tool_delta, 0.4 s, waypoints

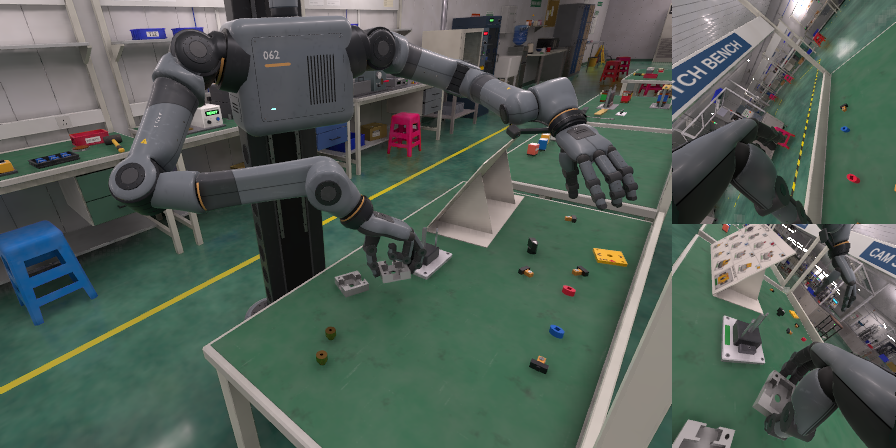R 95 411 607, 10 99 -5, 99 -9 13, 49, tips 17 12 124, 26 78 125, 6 78 125, -14 42 57. L 463 290 638, 26 92 -29, 10 28 96, 96, tips 17 13 122, 29 -106 123, 6 -107 125, -18 -107 121. Base. Camera 1163, -2 46 89, 100 5 0

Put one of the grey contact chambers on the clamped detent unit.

R551557461499502551485t501519498i499490499m500490498r500500500 L500500500i500500500m500500500
